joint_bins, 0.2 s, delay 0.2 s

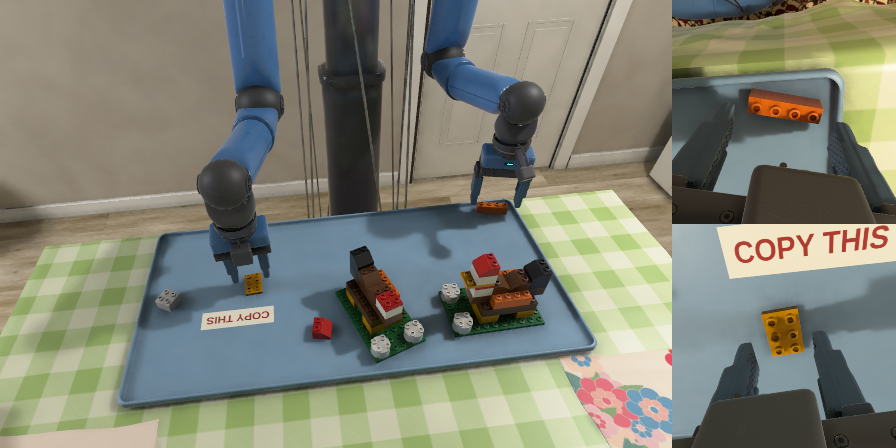R joints 7 6 98 -1 -110 -13, 432 -263 49, -9 -1 -100, 9 -100 0, 46. L joints 9 -19 123 0 -105 156, 298 254 51, 1 0 -100, 25 97 0, 79. Torso joints 829. Base. Camera 975 -134 674, -72 5 -69, 10 99 -4

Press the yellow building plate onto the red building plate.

128 128 123 128 133 128 126 128 128 128 128 128 128 214 128 128 128 128
